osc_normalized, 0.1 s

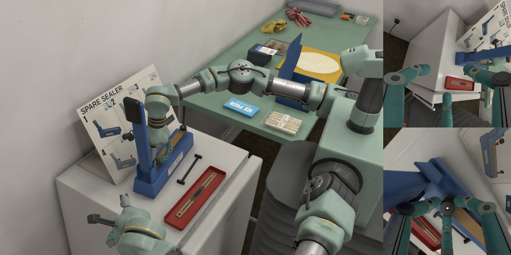R 596 67 102, -1 8 -100, 32 -95 -8, 28, tips 0 -21 147, 19 11 147, -20 11 147. L 472 408 222, 53 -54 -65, 50 -42 76, 63, tips 0 40 146, 34 -20 147, -34 -20 147. Base. Camera 102 904 968, 32 -74 -59, -90 -44 6

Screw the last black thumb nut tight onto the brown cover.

[0.002, 0.003, 0.003, 0.000, 0.000, 0.000, 0.74, 0.000, 0.024, 0.000, -0.006, -0.002, 0.001, 0.007, -0.005, 0.001, 0.000, 0.000, 0.000, 0.000, 0.000, 0.000, 0.11, 0.000, 0.000, 0.000, 0.000, 0.000, 0.000, 0.000, 0.000, 0.000, 0.000, 0.000, 0.000]
